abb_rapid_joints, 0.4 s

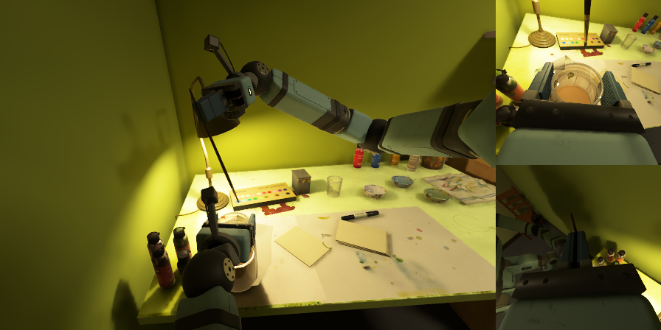R joints 41 63 -21 111 124 -56 145, 559 -321 414, 32 91 -24, 93 -36 -10, 3. L joints 40 -9 -60 81 58 -33 154, 518 -311 167, 17 -96 -21, -98 -17 0, 75. Torso joints 236. Camera 344 58 487, 31 -86 -41, -95 -31 -6
T_ROB_R: MoveAbsJ [40.5,62.7,-20.9,111.4,123.6,-55.7,144.9], vmax, fine, tool0;
T_ROB_R: g_MoveTo 3.3;
T_ROB_L: MoveAbsJ [39.7,-8.7,-60.2,81.3,57.9,-32.6,154.1], vmax, fine, tool0;
T_ROB_L: g_MoveTo 74.8;
Set_torso [235.6];

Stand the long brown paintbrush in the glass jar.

T_ROB_R: MoveAbsJ [36.9,64.5,-20.6,112.2,121.4,-42.2,155.9], vmax, fine, tool0;
T_ROB_R: g_MoveTo 3.0;
T_ROB_L: MoveAbsJ [39.6,-8.6,-60.1,81.3,58.0,-32.6,154.1], vmax, fine, tool0;
T_ROB_L: g_MoveTo 69.7;
